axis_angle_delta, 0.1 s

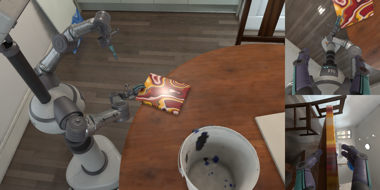R 448 -44 9, 96 -29 0, 0 0 100, 37, tips 0 -26 96, 8 22 97, -8 22 97. L 326 -2 360, 0 0 -100, 0 -100 0, 83, tips 0 50 96, 8 -49 97, -8 -49 97. Camera 18 -801 1180, 28 51 -82, 80 -59 -9

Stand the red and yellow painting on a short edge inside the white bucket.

right position: 0.2 -0.4 0.0; rotation: -0.02 0.05 -1.00 0.4; gripper: 2.7; thumb: 0.0 0.5 0.0; index: 0.0 -0.5 0.0; middle: 0.0 -0.5 0.0
left position: 0.0 0.0 0.0
